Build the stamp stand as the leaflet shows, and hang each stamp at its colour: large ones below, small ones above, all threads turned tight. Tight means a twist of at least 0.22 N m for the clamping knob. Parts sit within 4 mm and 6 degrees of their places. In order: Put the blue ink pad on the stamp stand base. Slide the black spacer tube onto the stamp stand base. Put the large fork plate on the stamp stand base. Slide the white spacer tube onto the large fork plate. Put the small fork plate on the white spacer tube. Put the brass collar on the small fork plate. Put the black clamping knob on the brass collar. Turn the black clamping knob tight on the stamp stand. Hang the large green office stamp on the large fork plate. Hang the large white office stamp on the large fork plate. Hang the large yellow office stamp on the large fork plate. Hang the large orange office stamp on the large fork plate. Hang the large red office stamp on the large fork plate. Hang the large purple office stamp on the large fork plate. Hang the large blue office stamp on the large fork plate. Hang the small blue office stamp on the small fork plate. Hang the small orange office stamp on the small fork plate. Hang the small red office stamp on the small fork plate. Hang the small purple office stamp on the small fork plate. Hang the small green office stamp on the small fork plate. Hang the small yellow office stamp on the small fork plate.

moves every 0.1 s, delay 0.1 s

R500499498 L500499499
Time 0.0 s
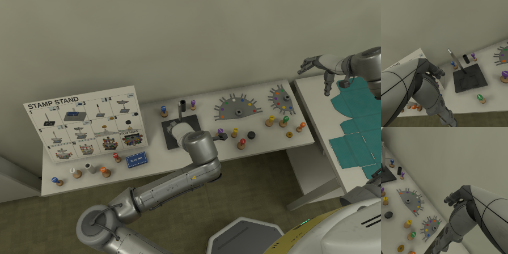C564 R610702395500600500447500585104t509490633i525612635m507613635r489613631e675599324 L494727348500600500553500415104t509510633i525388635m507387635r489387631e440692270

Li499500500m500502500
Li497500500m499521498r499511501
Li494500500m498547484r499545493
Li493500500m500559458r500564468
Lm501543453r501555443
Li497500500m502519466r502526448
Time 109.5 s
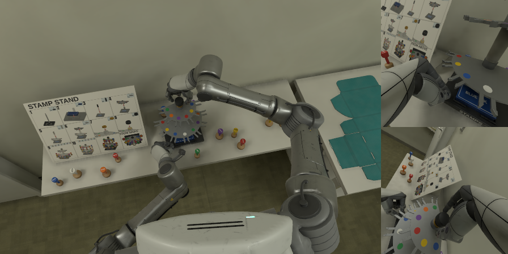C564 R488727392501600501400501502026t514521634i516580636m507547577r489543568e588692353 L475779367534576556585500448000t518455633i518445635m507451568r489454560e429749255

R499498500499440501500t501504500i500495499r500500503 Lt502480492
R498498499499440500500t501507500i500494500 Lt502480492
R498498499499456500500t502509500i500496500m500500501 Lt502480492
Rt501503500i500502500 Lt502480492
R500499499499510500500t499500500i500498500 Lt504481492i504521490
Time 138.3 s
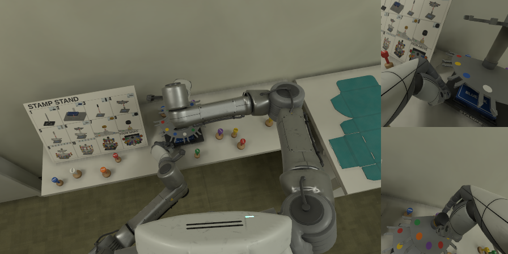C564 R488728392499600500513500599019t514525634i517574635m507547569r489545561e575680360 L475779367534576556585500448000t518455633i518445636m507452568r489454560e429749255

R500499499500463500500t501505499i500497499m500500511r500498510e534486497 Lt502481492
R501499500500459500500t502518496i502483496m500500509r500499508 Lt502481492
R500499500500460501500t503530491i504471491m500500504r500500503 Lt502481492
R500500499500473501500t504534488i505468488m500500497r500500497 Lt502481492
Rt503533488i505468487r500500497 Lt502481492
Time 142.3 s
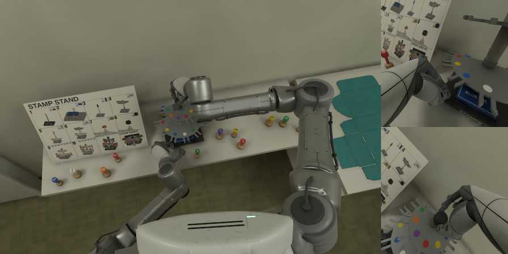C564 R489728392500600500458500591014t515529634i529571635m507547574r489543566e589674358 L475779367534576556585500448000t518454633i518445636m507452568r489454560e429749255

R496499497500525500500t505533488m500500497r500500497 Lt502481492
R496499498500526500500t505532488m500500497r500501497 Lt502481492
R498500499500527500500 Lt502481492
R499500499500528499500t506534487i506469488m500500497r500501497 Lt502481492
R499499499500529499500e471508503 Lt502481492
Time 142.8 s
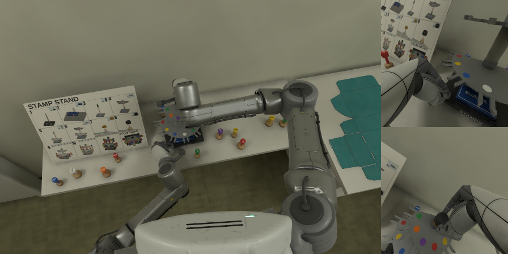C564 R489728392499600500503500600015t515528634i522572635m507547570r489545562e579679360 L475779367534576556585500448000t518454633i518445636m507452568r489454560e429749255

R497499499500528499500 Lt502481492
R495499499500518499500t506534487i497469486m500501498r500501499 Lt502481493
Lt502481493
R494499500500502500500 Lt502481493
Rt508534487i501471488r499501499 Lt502481492
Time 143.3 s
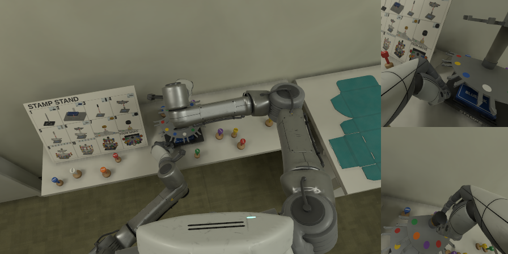C564 R489728392500600500523500597015t515528634i519571635m507548568r489546561e572682360 L476779367534576556585500448000t518454634i518444636m507452568r489454560e429749255

Lt502481492
R498500500500500500500 Lt502481492
Rt508534487i494470487m500501500 Lt502481492
Rt509534487i492469486 Lt502481492
Rt510534487 Lt502481492
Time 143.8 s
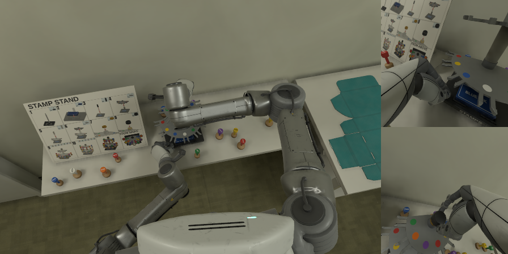C564 R489728392500600500523500597015t515528634i519571635m507549568r488546560e572682360 L475779367534576556585500448000t518454633i518444636m507452568r489454560e429749255

Rt510534487i501471489 Lt502481492
Rt510534487 Lt502481492
R498500500500500500500t510534487i504473490 Lt504482492
Rt510533487i505474490 Lt503483492i504522490
Rt510533487 Li504521490
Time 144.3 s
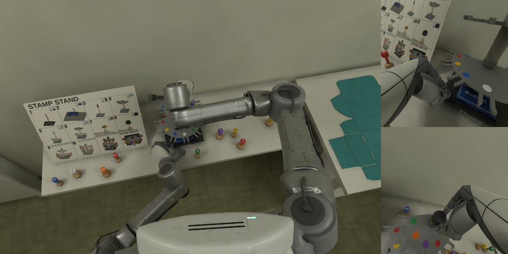C564 R490728392500600500522500597014t515529634i516570634m507549568r488546560e573682360 L475779367534576556585500448000t518454633i518444636m507452568r489454560e429749255

Rt510533487 Lt503484492
Rt509530490i504476491 Lt503483492
R495499501500499500500t504514497i501489497 Lt503482493
R492499501500498501500t500499500i499500500
R491499500i500501500 Li504521491
Lt504481493
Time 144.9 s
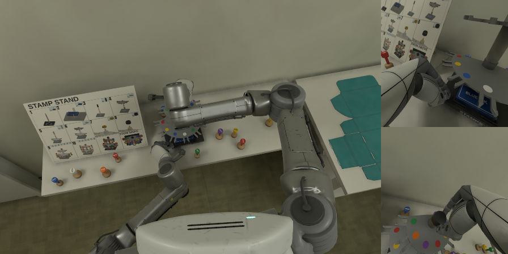C564 R489728392500600499521501598019t514526634i516573635m507549568r488546560e572682360 L475779367533576556586501448000t518455633i518445635m507452568r489454560e429749255

R495499500500493500500t500501499i501499499
R498499500501483500500t500500499i500499499
R500499499501472500500t499496500i500503500m500499502r500499502 Lt502480492i504522490
R501500499500463501500t500501500i500502500m500498512r501497511e534487497 Lt502480492
R501500499500458501500t501515498i502488498m500498510r501497509 Lt502481492
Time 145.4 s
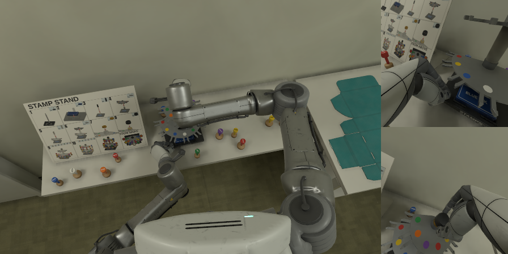C564 R487728392500600500486500599022t514524634i516576635m507548571r489545563e580678360 L475779367534576556585500448000t518454633i518445636m507452568r489454560e429749255

R500499500500457501500t503528493i504475493m500500505r501499504 Lt502481492
R500499499500469501500t503533488i504469488m500500497r500500497 Lt502481493
Rt503531488i505469488 Lt502481493
Rt503532489i506468488m500500497r500500497 Lt502481493
Rt503531489m500500497r500501497 Lt502481492
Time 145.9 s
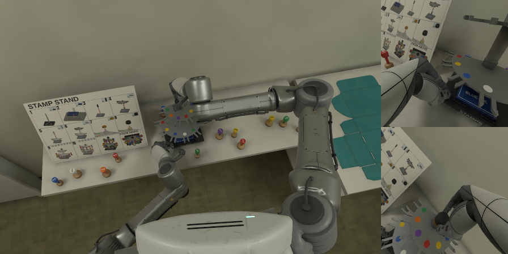C564 R488728392500600500447500585015t515529633i519574635m507547574r489543565e590674358 L475779367534576556585500448000t518454633i518444636m507452568r489454560e429749255

R498499499499500500500t503531489i499468487m500500497 Lt502481492
R497499498499501500500t504532488m500500497r500501497 Lt502481492
R497499498500509500500t504532488m500500497r500501498 Lt502481492
R499499499500520500500t505532488m500501498e486506503 Lt502481492
R500499499500526500500t504532488i505469488m500501498r500501499 Lt502481492
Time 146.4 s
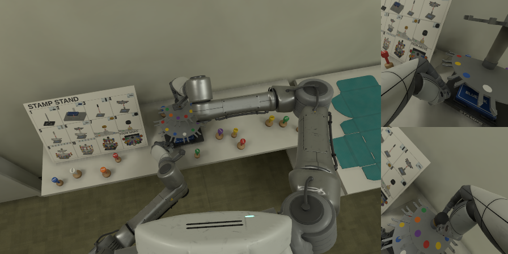C564 R488728392499600500454500589015t515529634i517573635m507547569r489545561e588676359 L475779367534576556585500448000t518454633i518444636m507452568r489454560e429749255

R499499499500529500500t504532488r500501499 Lt502481492
R499500499500529499500t504532488m500501499 Lt502481492
R499500499500529499500t504532488e471507504 Lt502481492
R498499499500522499500t505533488 Lt502481492
Rt505533488 Lt502481492
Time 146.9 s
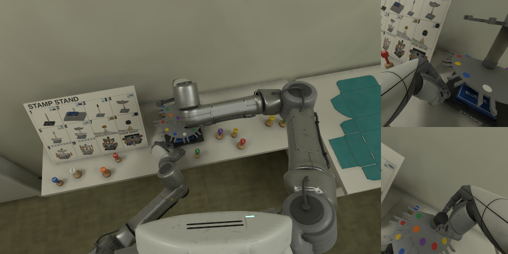C564 R488728392499600500499500600016t515528634i518573635m507549568r489546560e577680360 L475779367534576556585500448000t518454633i518444636m507452568r489454560e429749255

Rt505533488 Lt502481492
Rt505533488 Lt502481492
Rt504530490i503472490 Lt502481492
Rt502514497i501487497 Lt502481492
Rt500499500i499500500 Lt502481492
Ri499501500 Lt502481492
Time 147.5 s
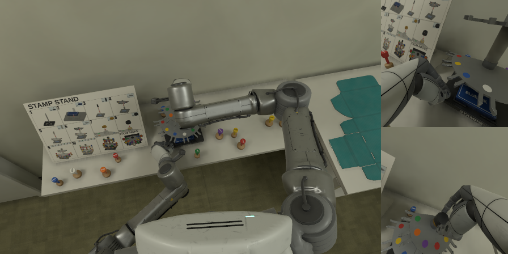C564 R488728392500600500504500600019t515526634i518574635m507549568r489546560e576680360 L475779367534576556585500448000t518454633i518444636m507452568r489454560e429749255

Lt502481492
Rt500500499i500500499 Lt502481492
Rt500499500i500501500 Lt502481492
R500500500t499494500i500505500m500499502r500499502 Lt502481492
Rt498490500i499510501m500499506r500498505 Lt502481492
Rt499493500i499509500m500498508r500499506 Lt502481492
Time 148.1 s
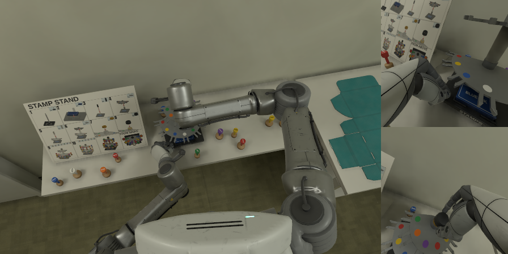C564 R488728392500600500505500600027t514521634i518580635m507548570r489545562e576680360 L475779367534576556585500448000t518454633i518444636m507452568r489454560e429749255

Rt500497500i499504500m500499508r500499506 Lt502481492
Rt500501500i499499500m500500506r500499506 Lt502481492
Rm500500504 Lt502481492
Lt502481492
Rr500500501 Lt502481492
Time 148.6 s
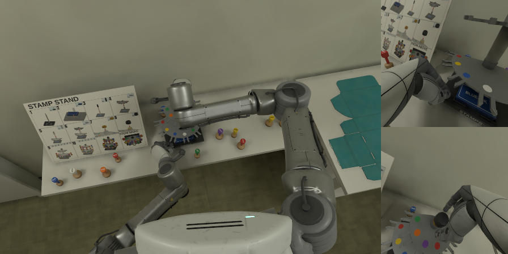C564 R488728392500600500505500600030t513518634i516583636m507547580r489543571e576680360 L475779367534576556585500448000t518454633i518444636m507452568r489454560e429749255

Lt502481492
Lt502481492
Rm500501501 Lt502481492
Lt502481492
Lt502481492
Lt502481492
Lt502481492
R499493499 L497501497t501487495i503517493m500500501r500500502
R500483499 L495491494t500495498i501508497m500501506r500501505
R511482500500501501500 L487480490498503503500t499504500i497498499r500503508
R526490499500501503500i500499500 L477472488496509506500t498509501i491489500m500502509r500501506e468492500
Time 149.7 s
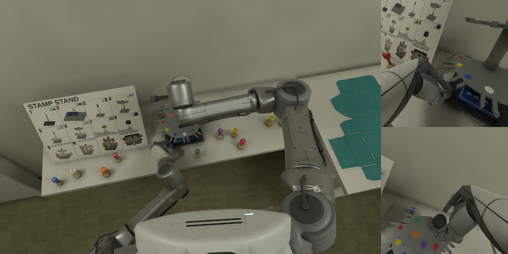C564 R489723392499600500505500600031t513518634i516583636m507547580r489543571e577678361 L473776365533577554585500447000t518455634i521444636m507453573r489455565e427749254

R543504498500501505500t501504500i500495500 L465469487493516510500t498511501i495487501m500500507r500501506e448484505
R554513499501500506500i500494500 L456469488491522514500t498512501i498487500m500500506r500501504e433474509
R560519500501500506500t501504500i500494500 L450469487489525516500t498512500i499488500r500501503e425463510
R560520500501501506500t501504500i500496500 L448469487488526516500e424454511
R560520499500501507500 L447469486488526516500e427446510
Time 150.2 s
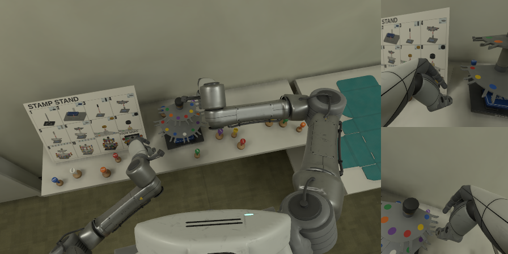C564 R515729393489599501506500600023t514523634i517577636m507547580r489543571e607680349 L451761358529591529560507420016t515472634i517427636m507453580r489457571e395735256

R560520499500501507500t500501500i500497500 L448470486489526516500e431439507
R561520499501501507500t500505499i500493498m500500498r500500499 L448475486491526517500t500501500e438435501
R561521499501501507500t500501500i499500500m500499500r500500501 L448482485492526518500
R561521499501501507500t500501500 L447491484494526518500
R560520500500501507500m500500501r500500501e538484459 L447498483497526518500
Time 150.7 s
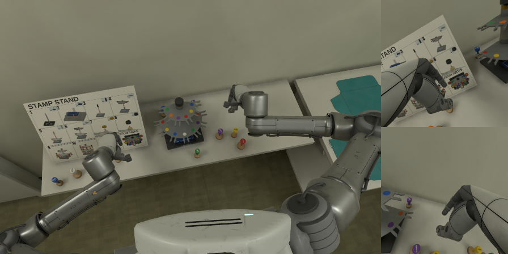C564 R545740393477597502508500600018t515526634i516574635m507547580r489543571e634676328 L424751350507600507516505401018t515473634i517425636m507453581r489457571e365704254

R560519500501501507500i500501500e532481462 L447507482500525519500
R560520500501501507500 L448513481502525519500
R560520499501501507500 L449519481503525519500
R560520499501501507500 L449520481504525518500
R560520499501501506500 L450521481504525518500
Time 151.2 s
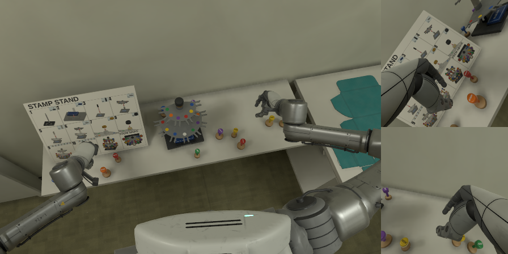C564 R575750393466594503509500600019t515526634i516575636m507547580r489543572e648667309 L396758341477596513470506405018t515474634i517425636m507453581r489457571e355685239

R560521499500501506500 L451520481504524517500
R560520500500501507500 L459517484503520514500
R559520500501501507500 L471513488502514510500
R558520499501501507500 L484507494502508506500
R555519499501501506500 L494503497
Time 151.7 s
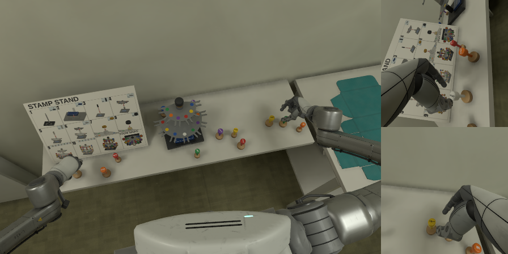C564 R605760394455589504510501599019t515526634i516575636m507547580r489543572e653669297 L378765335463589527441500419018t515474634i517425636m507453581r489457571e354678230

R544515500501501505500
R531510500501501503500
R516505499
R506501499
R500500499500500500500
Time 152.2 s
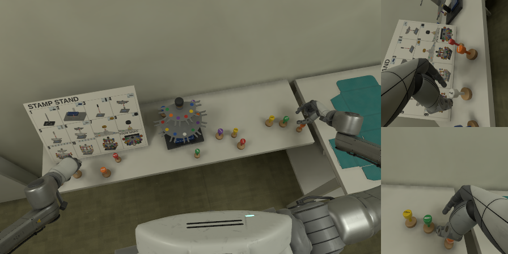C564 R619765394451587505511500599019t515526634i516575636m507547580r489543572e653672295 L377765335462588528441500419018t515474634i517425636m507453581r489457571e354679230

hold
R500499499
hold
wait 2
L500500500
hold
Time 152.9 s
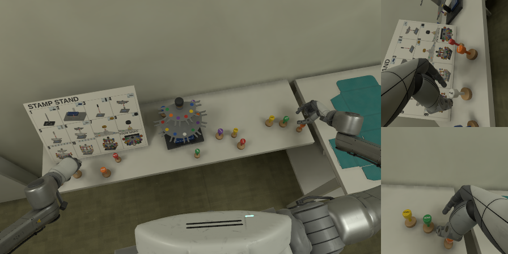C564 R619765394450587505511500599019t515526634i516575636m507547580r489543572e653672296 L378765335462588528441500419018t515474634i517425636m507453581r489457571e354679230

hold
L500499499
hold
R497500499
R490504500
R483508501
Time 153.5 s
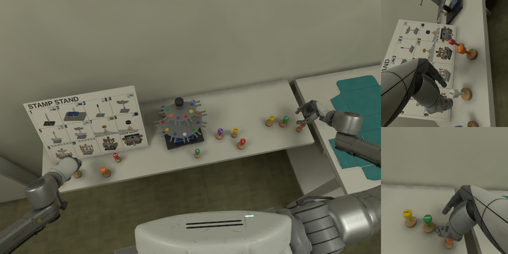C564 R617766394450587505511500599019t515526634i516575636m507547580r489543572e653673296 L378765335462588528441500419018t515474634i517425636m507453581r489457571e354679230

R480510502
R480510501t500502500i500497500
R483509500t501505500i500495500
R486507500i500495500
R492503500t501504500i500494500
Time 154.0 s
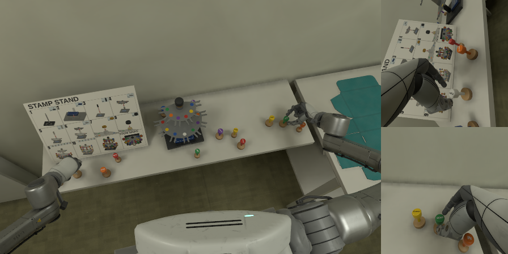C564 R608771395450587505511500599013t515530634i516571636m507547580r489543572e651680297 L378765335462588528441500419018t515474634i517425636m507453581r489457571e354679230

Rt500503500i500494500
Rt500503500i500494500
R499496498t500501500i500497499
R498488496t500505499i501494498m500500499r500500498
R492480491t501510497i502490496m500500496r500500497
